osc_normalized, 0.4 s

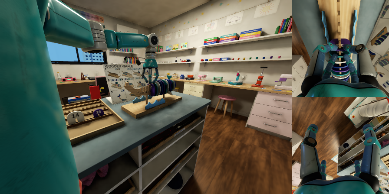R 372 -196 1179, 0 0 -100, 0 100 0, 126, tips 0 -73 123, 72 0 123, 0 72 123, -72 0 123. L 526 525 1005, 1 0 -100, -73 68 -1, 26, tips 0 19 123, 19 0 123, 0 -20 124, -21 0 123. Base. Head 52 17. Camera 135 73 1089, 59 75 -30, 78 -62 0

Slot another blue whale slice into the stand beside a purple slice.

[0.000, 0.000, 0.000, 0.000, 0.000, 0.000, -1.00, 0.000, 0.000, 0.000, 0.000, 0.000, 0.000, 0.000, 0.000, 0.000, 0.000, 0.000, 0.000, -0.425, 0.134, 0.117, 0.003, 0.003, -0.484, 0.59, 0.000, 0.000, 0.000, 0.000, 0.000, 0.000, 0.000, 0.007, -0.007, 0.017, 0.000, -0.008, 0.000, 0.000, 0.000, 0.000, 0.000]
